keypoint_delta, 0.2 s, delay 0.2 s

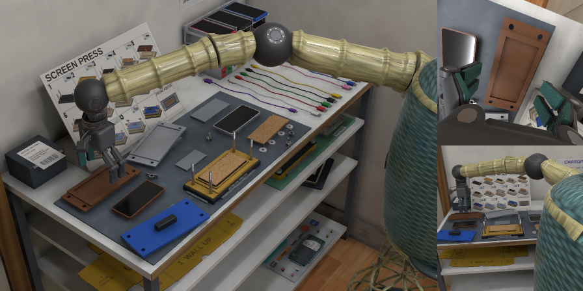R -315 1039 1307, -1 100 1, -79 -1 61, 105. Base. Camera 1107, 0 59 81, 100 0 0

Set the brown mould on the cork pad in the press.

R500521502499499501499499501 B500500500
